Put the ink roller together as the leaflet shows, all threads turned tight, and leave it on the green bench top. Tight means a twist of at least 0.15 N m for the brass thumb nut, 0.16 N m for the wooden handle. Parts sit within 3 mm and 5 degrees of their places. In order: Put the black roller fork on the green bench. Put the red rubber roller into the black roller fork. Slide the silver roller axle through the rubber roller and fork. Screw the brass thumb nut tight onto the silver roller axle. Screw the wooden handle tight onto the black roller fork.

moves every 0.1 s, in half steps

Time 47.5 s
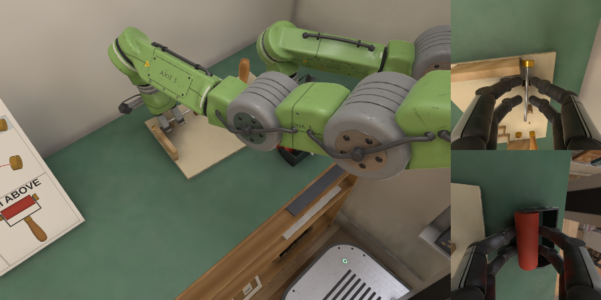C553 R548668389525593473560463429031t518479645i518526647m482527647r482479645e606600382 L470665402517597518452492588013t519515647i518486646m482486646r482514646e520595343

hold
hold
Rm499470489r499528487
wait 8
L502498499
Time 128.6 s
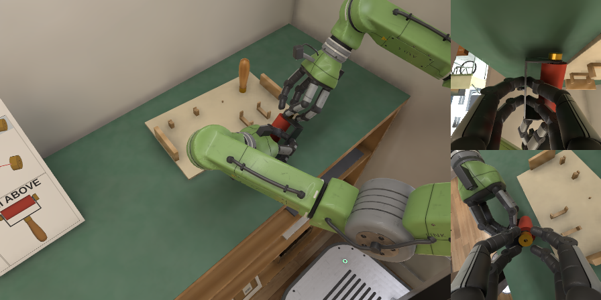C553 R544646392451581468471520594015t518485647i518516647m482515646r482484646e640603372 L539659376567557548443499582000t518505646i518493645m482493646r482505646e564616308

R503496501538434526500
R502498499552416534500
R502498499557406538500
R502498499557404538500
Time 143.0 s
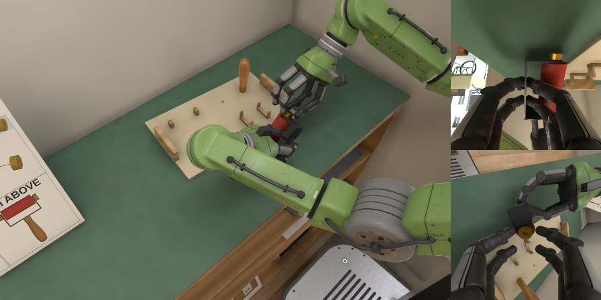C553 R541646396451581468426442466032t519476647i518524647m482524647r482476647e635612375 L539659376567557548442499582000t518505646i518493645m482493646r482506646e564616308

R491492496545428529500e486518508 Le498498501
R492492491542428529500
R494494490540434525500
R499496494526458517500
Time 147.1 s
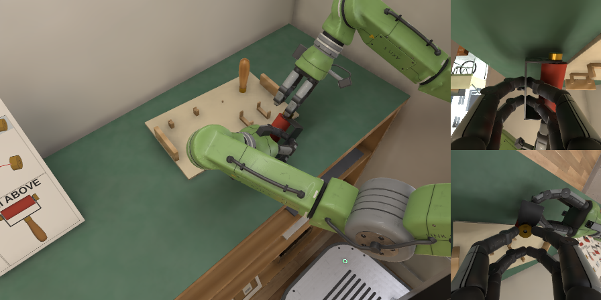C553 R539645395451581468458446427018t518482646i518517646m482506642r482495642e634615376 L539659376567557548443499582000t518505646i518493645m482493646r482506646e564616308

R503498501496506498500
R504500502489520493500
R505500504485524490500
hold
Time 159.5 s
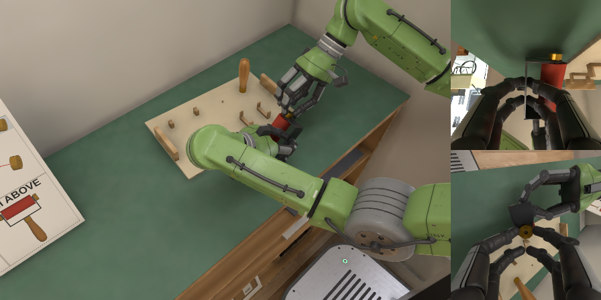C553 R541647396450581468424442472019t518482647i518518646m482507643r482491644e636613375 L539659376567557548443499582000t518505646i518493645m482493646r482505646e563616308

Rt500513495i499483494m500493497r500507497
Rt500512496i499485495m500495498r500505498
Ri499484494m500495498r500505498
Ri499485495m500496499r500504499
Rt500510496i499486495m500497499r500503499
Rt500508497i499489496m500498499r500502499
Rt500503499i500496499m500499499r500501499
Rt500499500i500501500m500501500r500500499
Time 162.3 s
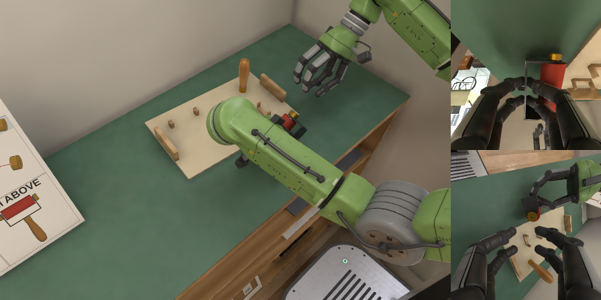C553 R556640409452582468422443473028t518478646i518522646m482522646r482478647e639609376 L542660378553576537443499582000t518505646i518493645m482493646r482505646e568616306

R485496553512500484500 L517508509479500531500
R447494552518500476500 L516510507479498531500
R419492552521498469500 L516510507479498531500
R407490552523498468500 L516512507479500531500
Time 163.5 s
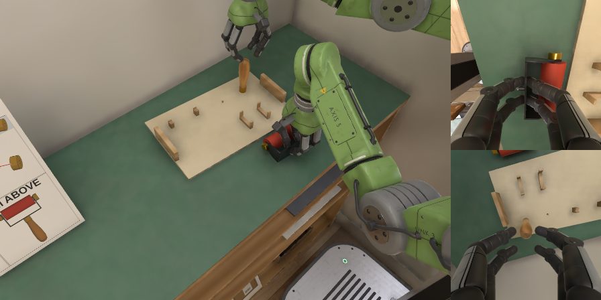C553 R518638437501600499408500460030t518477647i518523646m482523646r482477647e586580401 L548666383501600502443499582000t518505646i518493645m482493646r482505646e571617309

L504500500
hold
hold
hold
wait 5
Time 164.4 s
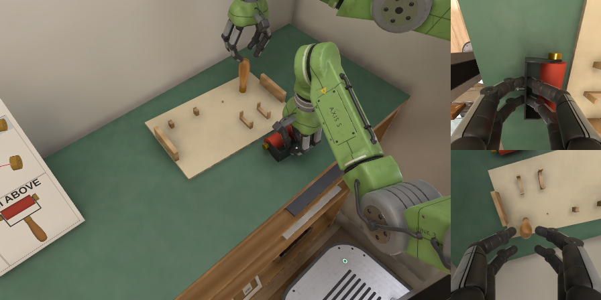C553 R518638437500600500408500460030t518477647i518523646m482523646r482477647e586580401 L548666383501600502443499582000t518505646i518493645m482493646r482505646e571617309

R503508498t500502500i500499500m500499500r500502500 Le500490500
R503520498t500503499i500497499m500497499r500504499
R503538498t500507498i500491498m500491498r500510497
R503552498t500503500i500496500m500496500r500503500 Li500531480m500536474
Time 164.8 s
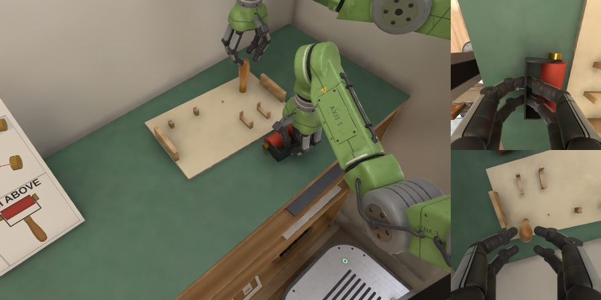C553 R518642437500600500408500460023t518481646i518520646m482520646r482481646e586582400 L548666383501600502443499582000t518505646i518493645m482493646r482505646e571615309

R502548499t500503501i500497501m500497501r500503501
R502536499t500502501i500498501m500498501r500502501
R502520499t500504500i500497500m500496500r500504500
R502508499t500505500i500496500m500495500r500505500
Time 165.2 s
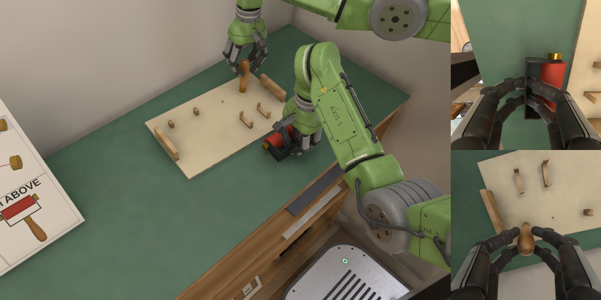C553 R518651437500600500408500460015t518484647i518516646m482515646r482485646e586585400 L548666383501600502443499582000t518505646i518493645m482493646r482505646e571615309

Rt500505500i500496500m500496500r500504500
Rt500505500i500496500m500496500r500504500
Rt500505500i500496500m500495500r500505500
Rt500505500i500496500 Lt499480489m501536475r501468478
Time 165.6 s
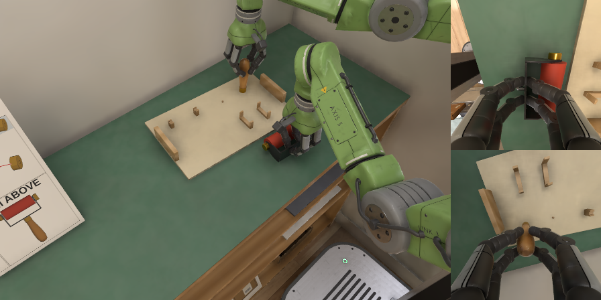C553 R518651437500600500408500460005t518490647i518512646m482511647r482490647e586585400 L548666383501600502443499582000t518505646i518493645m482493646r482505646e571615309

Rt501500500i500496500m500498500r500505500
Rt500505498i500493497m500493497r500507497
Rt500514492i500480489m500480489r500520489
R503496498t500523487i500470482m500469481r500530481
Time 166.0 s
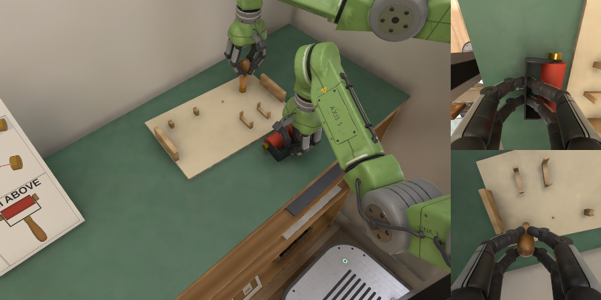C553 R518651437500600500408500460000t519493646i518509646m482508646r482493646e586585400 L548666383501600502443499582000t518505646i518493645m482493646r482505646e571615309

R503488498t500522486i500469480m500469480r500531479
R502480499t499520488i500471482
R502464499
R502452499
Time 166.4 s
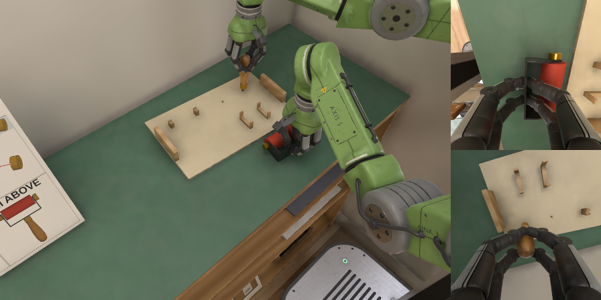C553 R518647437500600500408500460000t519496644i518507644m482505644r482495645e586584400 L548666383501600502443499582000t518505646i518493645m482493646r482505646e571615309

R503456498
R503466498
R502480499
hold
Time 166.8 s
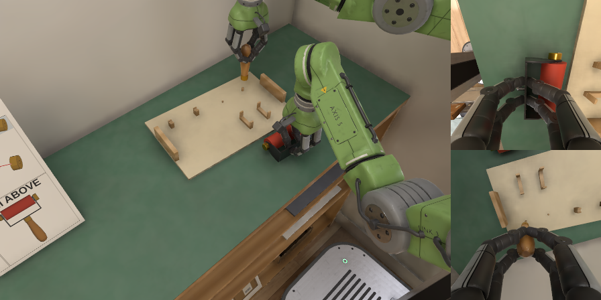C553 R518640437500600500408500460000t519496644i518507644m482505644r482495645e586581400 L548666383501600502443499582000t518505646i518493645m482493646r482505646e571615309

hold
hold
hold
hold
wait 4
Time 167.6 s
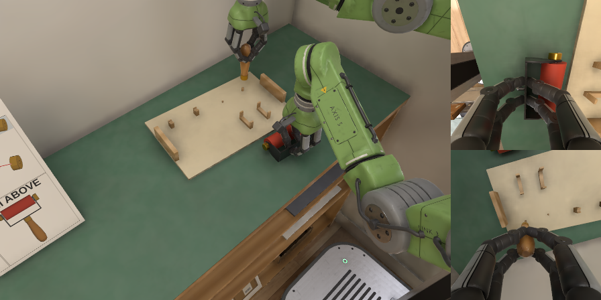C553 R518640437500600500408500460000t519496644i518507644m482505644r482495645e586581400 L548666383501600502443499582000t518505646i518493645m482493646r482505646e571615309

R509500488499490505500 L502494499498500497500
R517500474497476511500 L500488500493500492500
R528504456496460521500 L497476502489496490500
R536504439496446528500 L491468501487490486500
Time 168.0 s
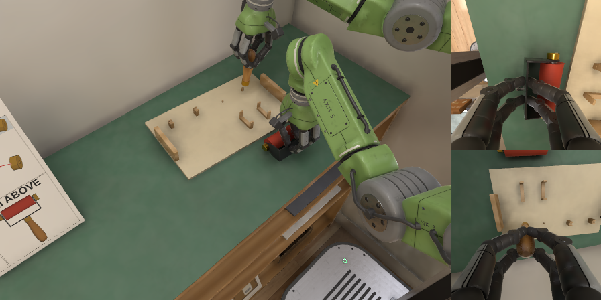C553 R521641430489599497420489441000t519496644i518507644m482505644r482495645e593588397 L548664383507600496441507581000t518506646i518493645m482493646r482506646e570613312

R545506430497436534500 L479468496491476484500
R544504425501432537500 L466474490498464485500t500478488i500530481r500467477
R543508424504434539500 L454480485503454485500
R543508424507434540500t499497502i500502502m500502502r500499502 L450484483502446483500
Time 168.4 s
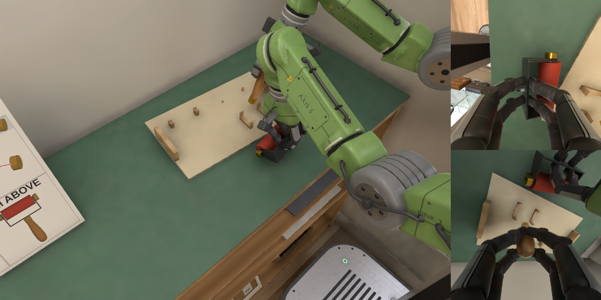C553 R530642414466593488461474411000t519496644i518507644m482505644r482495645e613604387 L540659381521598498422517561000t518506647i518494645m482494646r482507646e566608316

R542508425511436542500t499500502i500499502m500500502r500501502 L448486482502444483500
R540508426515438542500m500499502 L448488482501446481500
R542510425519440544500i500496501 L452490477498446480500
R543510424523442547500t499507497i500490496m500490496r500512495 L458490471495446480500t500478487i500529482m500534476r500466476
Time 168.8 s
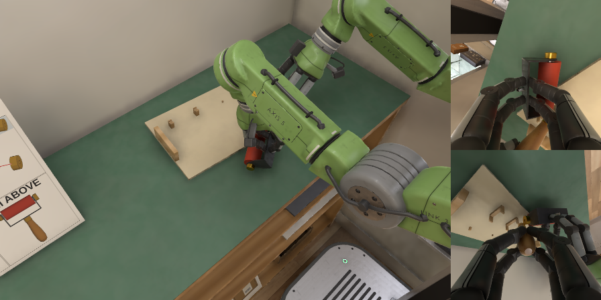C553 R537643398445581479512483402000t519494647i518508648m482507647r482493648e633615376 L530657377534594508408531525000t518506647i518494645m482494646r482507647e562604315

R544510425527446549500t499517491i500476487m500477487r500525486 L465492465495448480500
R543508424529448550500t500524486i500467478m500467478r500535477 L472496456494448478500
R542510425532450551500t500525485i500465477m500466477r500536476 L475498452492448475500
R538510427534456550500i500466477 L476500454490452476500
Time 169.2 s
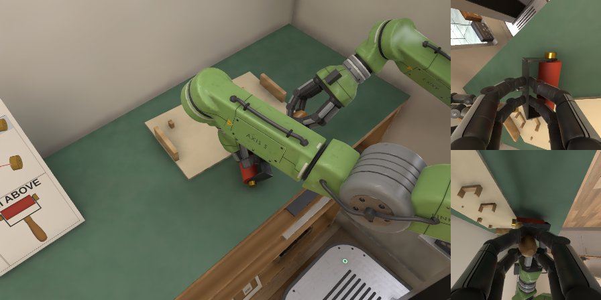C553 R546645382428563472547516413000t520497646i518507647m482505646r482495647e654621364 L524656368546587519413548488000t518506647i518494645m482494645r482507647e559601313

R526512438527466542500t499523486 L480508461490462478500
R514516452521476532500t499522486i500467478m500467478r500533477 L486514471492470482500m500533477r500465476
R495520468513486518500 L491518484497482490500
R482518481505494509500i500466478r500534477 L496518493498494497500
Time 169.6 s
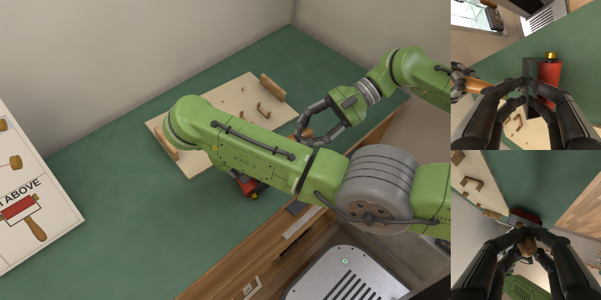C553 R546648373421552468555537425000t520497646i518507647m482505646r482495647e665622359 L521660363551582525423557470000t518506646i518494645m482494645r482507646e556600311

R482514489i500466477m500467477r500534476 L500514496
R490510494 L503508498
R495504496 L503504498
hold
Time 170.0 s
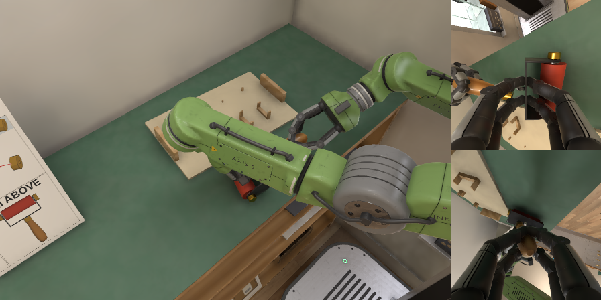C553 R544650372421552468555537425000t520497646i518507647m482505646r482495647e664623360 L521661363551583524423556470000t518505646i518493645m482494646r482506646e556601312

hold
hold
hold
hold
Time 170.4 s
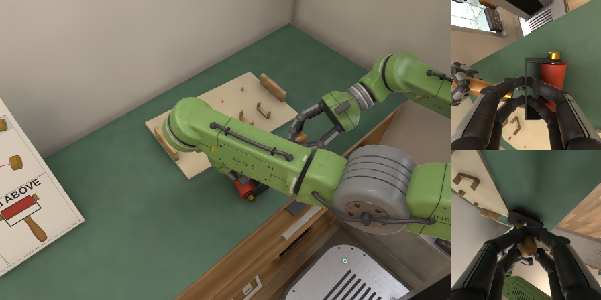C553 R544650372421552468555537425000t520497646i518507647m482505646r482495647e664623360 L521661363551583523423556470000t518505646i518493645m482494646r482506646e556601312

hold
hold
hold
R502498499500498500500
R500498500498496497500
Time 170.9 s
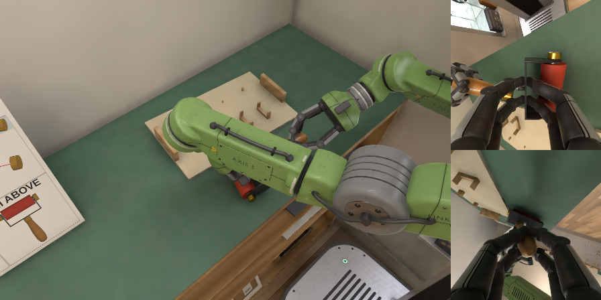C553 R544650372421552467555537425000t520497646i518507647m482505646r482495647e663623360 L521661363551583523423556470000t518505646i518493645m482494646r482506646e556601312

R497496499498492492500
R497496499497490490500
R496496500497488490500
R496496500496486489500
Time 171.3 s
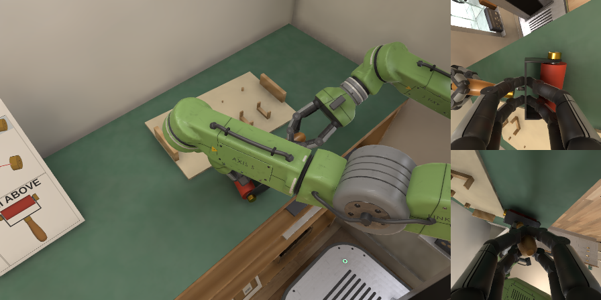C553 R543649372428556460563531429000t520497646i518507647m482505646r482495647e658624362 L521661363551583523423556470000t518505646i518493645m482494646r482506646e556601312

R496494500496486489500
R497496502496488489500
R498498501498492492500
R498496501497494495500
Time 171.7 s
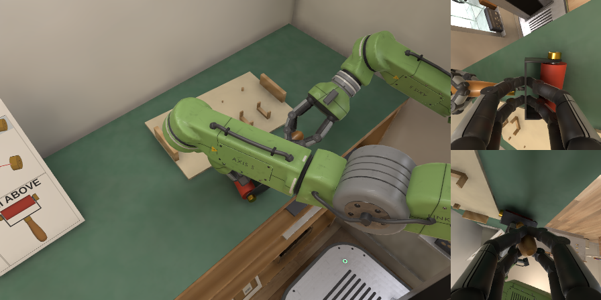C553 R542649372435560453570524433000t520497646i518507647m482505646r482495647e651624366 L521661363551583523423556470000t518505646i518493645m482494646r482506646e556601312

hold
hold
hold
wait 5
R502500499
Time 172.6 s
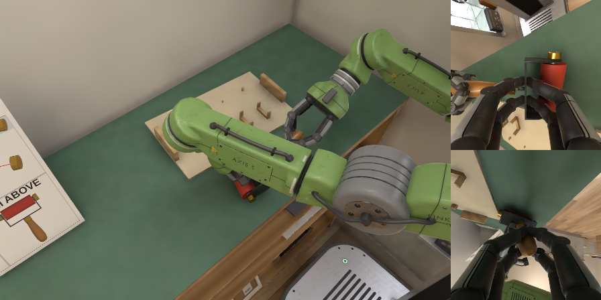C553 R542649373436560452571523434000t520497646i518507647m482505646r482495647e649624367 L521661363551583524423556470000t518505646i518493645m482494646r482506646e556601312

R502502499 Li500531481m500533478r500465476
hold
R502500499
R501500497496502500500
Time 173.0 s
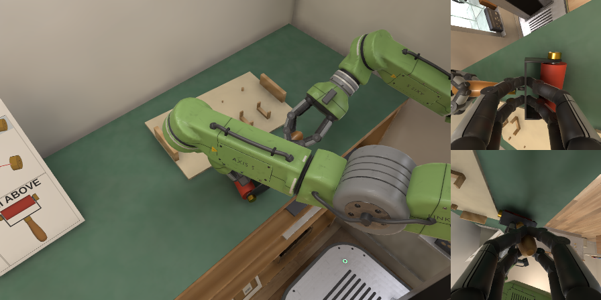C553 R542649373436560452571523434000t520497646i518507647m482505646r482495647e649624367 L521661363551583524423556470000t518505646i518493646m482494646r482506646e556601312

R501502497495504499500
R499500498503498501500
R499498498512492505500
R499500498503498501500
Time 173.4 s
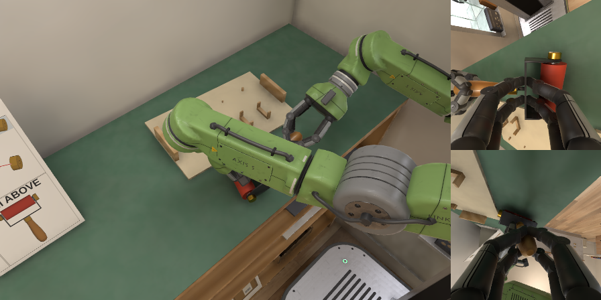C553 R541650372436560452572525435000t520497646i518507647m482505646r482495647e649624367 L521661363551583524423556470000t518505646i518493646m482494646r482506646e556601312

R501502497491508496500
R499500498492506498500
R499500498503498501500
R500500500506496503500
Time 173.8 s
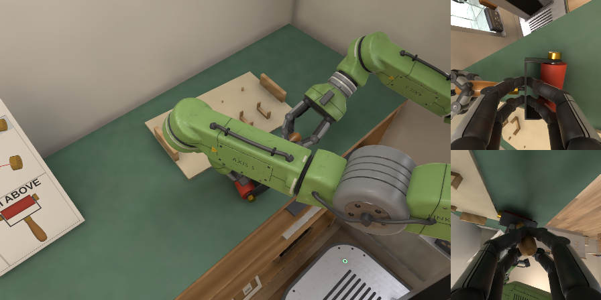C553 R541650372436560452571522433000t520497646i518507647m482505646r482495647e649624367 L521661363551583524423556470000t518505646i518493646m482494646r482506646e556601312

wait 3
R503498498
hold
R502498499
hold
hold
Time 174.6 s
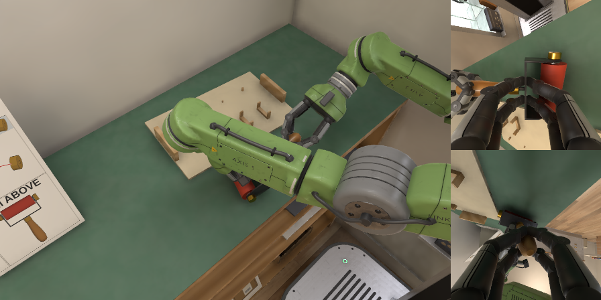C553 R541650372436560452571523434000t520497646i518507647m482505646r482495647e649624367 L521661363551583524423556470000t518505646i518493646m482494646r482506646e556601312

hold
R499500498
R498502497
R497502495
R497502495
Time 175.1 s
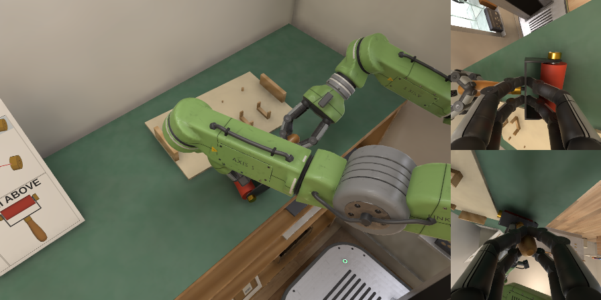C553 R540651371436560452571523434000t520497646i518507647m482505646r482495647e649624367 L521661363551583524423556470000t518505646i518493646m482494646r482506646e556601312

hold
R500500500
hold
hold
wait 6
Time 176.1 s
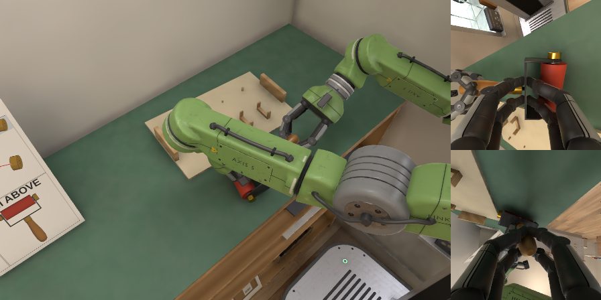C553 R540651371436560452571523434000t520497646i518507647m482505646r482495647e648624367 L521661363551583524423556470000t518505646i518493646m482494646r482506646e556601312

R501498497501502502500
R503498498503506505500
R503500498505510509500
R502500496506514510500
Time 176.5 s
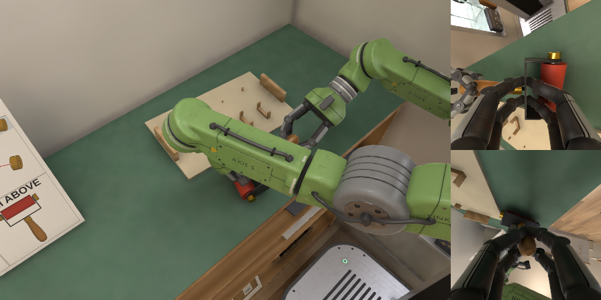C553 R540651371431559457567528431000t520497646i518507647m482505646r482495647e651624366 L520661363551583524423556470000t518505646i518493646m482494646r482506646e556601311

R502500496506516510500
R504500495506514510500
R503500498505512509500
R502500499502508508500
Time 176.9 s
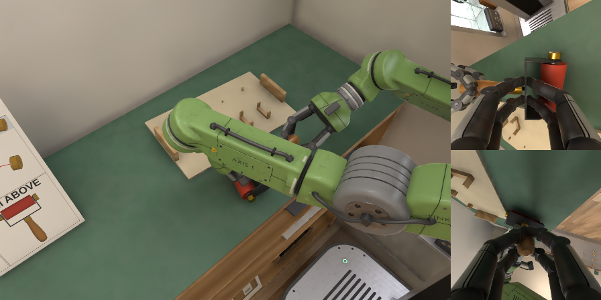C553 R540651371424556466558535426000t520497646i518507647m482505646r482495647e658624363 L521661363551583524423556470000t518505646i518493646m482494646r482506646e556601312

hold
R502498499501502502500
hold
hold
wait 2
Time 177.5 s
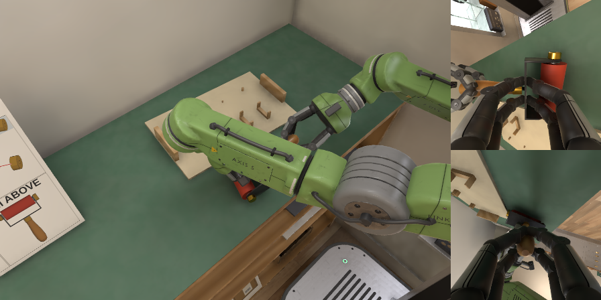C553 R540651371423555467557536426000t520497646i518507647m482505646r482495647e659624363 L521661363551583524423556470000t518505646i518493646m482494646r482506646e556601312

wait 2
Li500531480m500533479r500465475
R502500499496502500500
R502500499468522489500
R502498499435546473500
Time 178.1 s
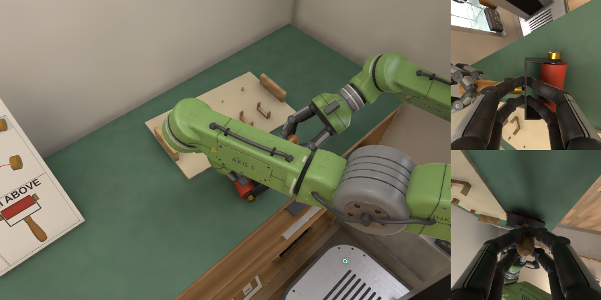C553 R540651371423554467550519416000t520497646i518507646m482505646r482495647e659624363 L521661363551583524423556470000t518505646i518493646m482494646r482506646e556601312

R502498499417560465500
R502500499414562464500
R502500499414562464500
R502498499414562464500
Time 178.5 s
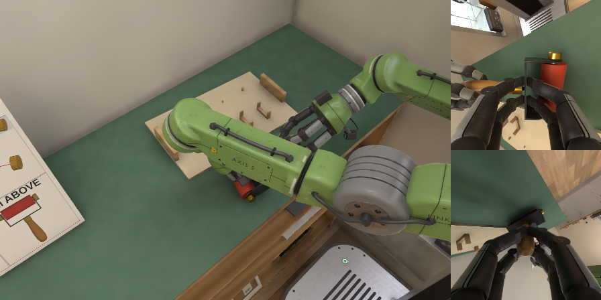C553 R540651371423554468505454411000t520497646i518507646m482505646r482495647e660622363 L521661363551583524423556470000t518505646i518493646m482494646r482506646e556601312

R502498499414562464500
R502500499414562464500
R502500499413562465500
R502500499413562465500
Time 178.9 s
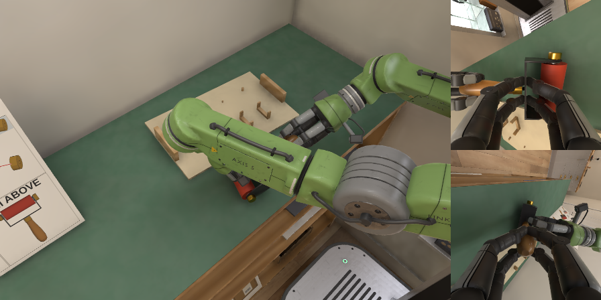C553 R540651371422554468457417465000t520497646i518507646m482505646r482495647e660620363 L521661363551583524423556470000t518505646i518493646m482494646r482506646e556601312

R502500499414562464500
R502500499414560464500
R502498499414560464500
R502500499413562463500e498492501
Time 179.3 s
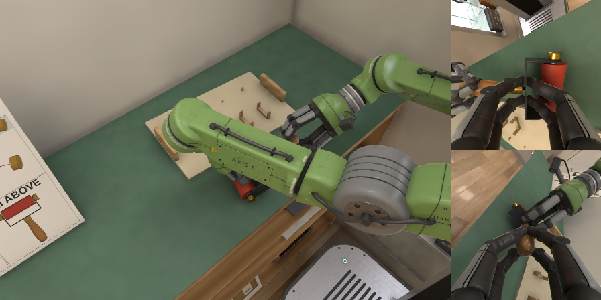C553 R540651371422555468437434540000t520497646i518507646m482505646r482495647e660617363 L521661363551583524423556470000t518505646i518493646m482494646r482506646e556601312

R501500497414562464500
R501500497414562464500
R502498499414560464500
R502498499414560464500
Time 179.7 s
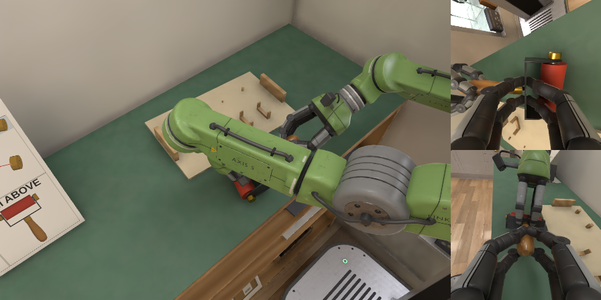C553 R540651371423555468457492590000t520497646i518507646m482505646r482495647e660614363 L521661363551583524423556470000t518505646i518493646m482494646r482506646e556601312

R501498497414562464500
R501500497414562464500
R502498499413562465500
R502498499415558466500
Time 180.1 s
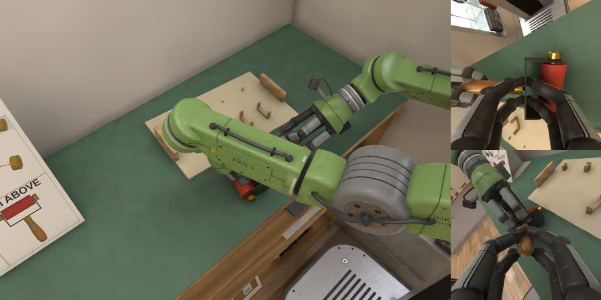C553 R540651371423555468506556583000t520497646i518507646m482505646r482495647e660610363 L521661363551583524423556470000t518505646i518493646m482494646r482506646e556601312

R501498497445538477500
Rm500467478r500534477
R502500499t499515490i500474484m500475484r500526483
Rt499499497i500493495m500495495r500505495
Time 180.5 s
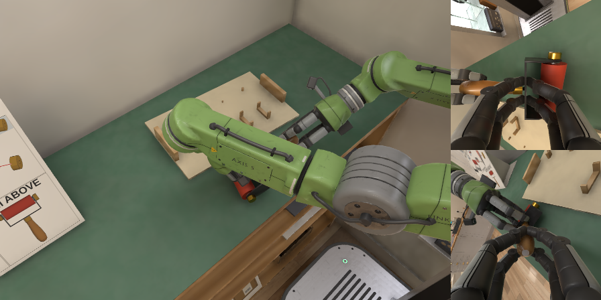C553 R540651371423556468519567571000t520497646i518507646m482505646r482495647e659609363 L521661363551583524423556470000t518505646i518493646m482494646r482506646e556601312

R502498499498500501500t499486501i500509500m500511500r500489500
Rt499485501i500513500m500514501r500487500
R502498499t499487502i500514501m500514502r500486501
Rt500495501i500511501m500510502
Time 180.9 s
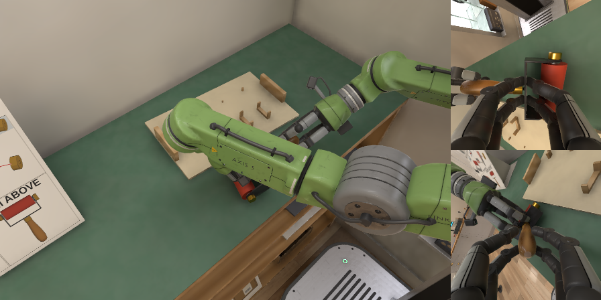C553 R540651371423555467519568571022t518481647i518519646m482518646r482482646e659609363 L521661363551583524423556470000t518505646i518493646m482494646r482506646e556601312

Rt500499500i500503500m500504500r500497500
Ri500499500m500501500
Rm500499500r500501500
hold
Rm500499500
hold
R502500499503500501500
R504500500517490509500
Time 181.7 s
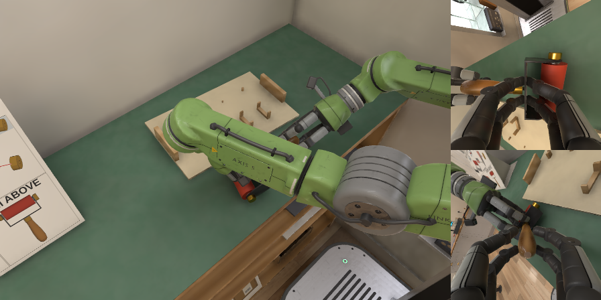C553 R540651371423555468519568571022t519481646i518519646m482519647r482481646e659609363 L521661363551583524423556470000t518505646i518493646m482494646r482506646e556601312

R509502499535474517500
R509502499559458526500
R504500500576446535500
R502498499585440538500
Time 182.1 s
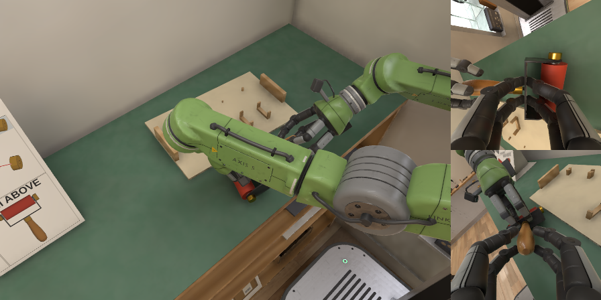C553 R541652371422554468486535593022t519481646i518519646m482519647r482481646e660612362 L521661363551583524423556470000t518505646i518493646m482494646r482506646e556601312

R502498499589438538500
R502500499590438540500
R502500499589438541500
R502500499589438538500
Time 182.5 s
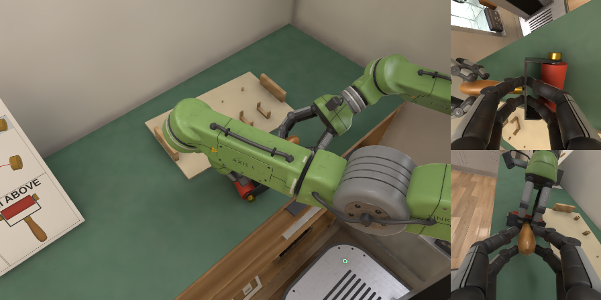C553 R540652371422553467445465576022t519481646i518519646m482519647r482481646e661616362 L521661363551583524423556470000t518505646i518493646m482494646r482506646e556601311

R502498499589440538500
R502498499589440538500
R502500499591440537500
R502498499591440537500
